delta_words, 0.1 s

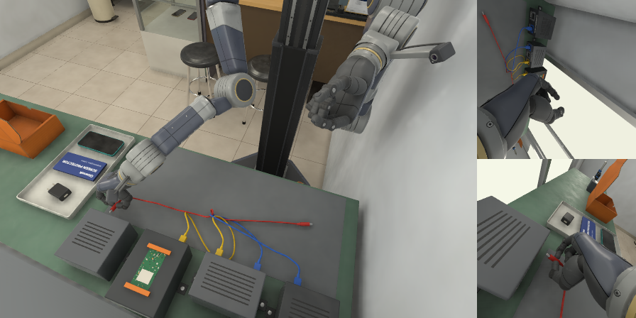R -326 677 355, -7 98 -19, -96 -1 29, 0, tips 19 36 106, 20 56 108, 6 45 62, -10 43 56, -22 42 51. L 134 264 312, -78 -28 -56, 3 -91 42, 8, tips 15 -30 124, 16 -64 125, 6 -44 74, -10 -41 66, -21 -40 59. Base. Camera 706, 2 78 62, 100 -3 0

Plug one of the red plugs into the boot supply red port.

R left 3 down 3 near 9 ccw 2 open 1t502511494i501489493m500500500r500500500l500500499 L right 0t500500500i500500500m500500500r500500500l500500500
